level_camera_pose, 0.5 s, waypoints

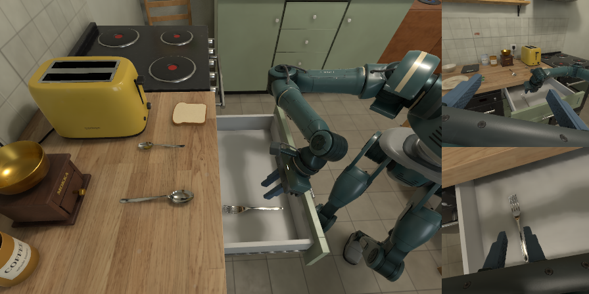R 142 567 307, -49 87 -5, -5 3 100, 29. L 519 250 111, -96 9 27, 29 25 92, 110. Camera 697, 2 78 63, 100 -2 0
R535642327451587495495503600029 L630562278404509527529525592110

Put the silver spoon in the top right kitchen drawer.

R518620324443581491494507600033
